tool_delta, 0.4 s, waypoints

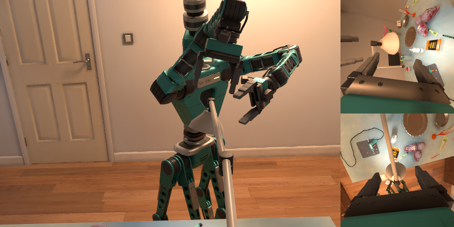R 108 279 909, -26 95 -16, -96 -26 4, 94. L 215 407 1052, -73 31 -61, 24 95 20, 94. Camera 1633, -2 37 93, 100 5 0

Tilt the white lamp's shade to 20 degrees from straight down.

done
